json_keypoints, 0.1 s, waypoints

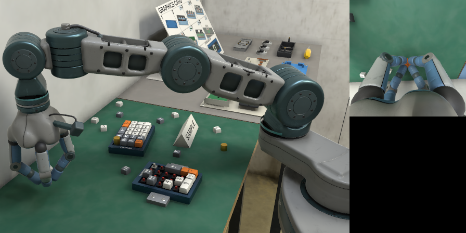R 675 -7 53, 0 0 -100, 93 38 0, 11, tips 0 -16 156, 15 0 156, 0 15 156, -15 0 156. Base. Camera 405 638 530, 0 -89 -46, -100 -1 1
{"arm": {"points": [675.0, -7.3, 172.8, 661.0, -13.1, 52.7, 690.0, -1.2, 52.9], "thumb": [0.0, -15.6, 155.8], "index": [14.8, 0.0, 155.9], "middle": [0.0, 14.7, 156.0], "ring": [-15.4, 0.0, 156.0]}, "base": [0.0, 0.0, 0.000]}

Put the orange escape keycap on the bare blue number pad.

{"arm": {"points": [612.2, -17.4, 188.6, 602.4, -14.5, 68.6, 621.4, -20.7, 68.6], "thumb": [0.0, -10.5, 153.3], "index": [5.1, 0.0, 150.8], "middle": [0.0, 5.2, 151.2], "ring": [-5.7, 0.0, 151.1]}, "base": [0.4, 0.0, 0.000]}
